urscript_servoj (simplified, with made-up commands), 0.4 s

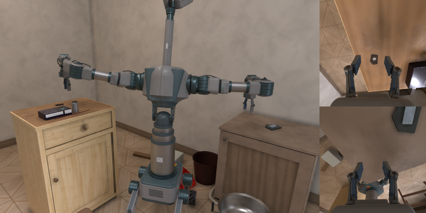R joints 85 90 -70 101 -91 90 -120, 419 -549 766, 0 -2 -100, -76 -65 2, 53. L joints 83 125 -66 77 100 -98 -82, 120 773 896, 0 1 -100, -60 -80 -1, 63. Torso joints 164. Base. Camera -1252 -307 1234, 93 25 -28, 26 -97 1
right: servoj([1.4750, 1.5751, -1.2265, 1.7660, -1.5870, 1.5704, -2.0866])
right: rq_move(114)
left: servoj([1.4531, 2.1763, -1.1530, 1.3383, 1.7485, -1.7139, -1.4291])
left: rq_move(88)
set_torso([0.164])
set_base([0.000, 0.000, 0.0000])

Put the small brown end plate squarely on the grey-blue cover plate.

right: servoj([1.4933, 1.5172, -1.1702, 1.9177, -1.5605, 1.6509, -1.8809])
left: servoj([1.5172, 2.1783, -1.3174, 1.1953, 1.7231, -1.6296, -1.6336])
set_base([0.000, 0.000, 0.0004])
